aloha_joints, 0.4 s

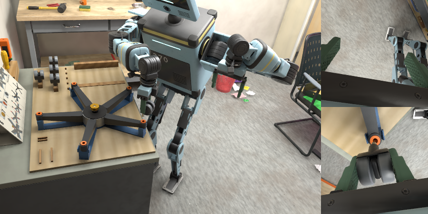R joints 120 -14 -85 53 -89 97 144, 516 126 176, 1 -2 -100, -97 -24 -1, 48. L joints 155 87 -96 129 -65 115 -132, 297 398 275, 0 0 -100, 0 -100 0, 110. Torso joints 431. Base. Camera 1402 679 930, -72 -39 -58, -53 84 9
[2.698, 1.520, -1.673, 2.260, -1.130, 2.002, -2.305, 1.00, 2.088, -0.249, -1.478, 0.927, -1.552, 1.694, 2.505, 0.44, 0.431, 0.000, 0.000, 0.000]

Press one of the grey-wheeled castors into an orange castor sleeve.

[2.698, 1.521, -1.673, 2.260, -1.130, 2.002, -2.305, 1.00, 2.058, -0.240, -1.494, 0.954, -1.568, 1.662, 2.520, 0.35, 0.431, 0.000, 0.000, 0.000]
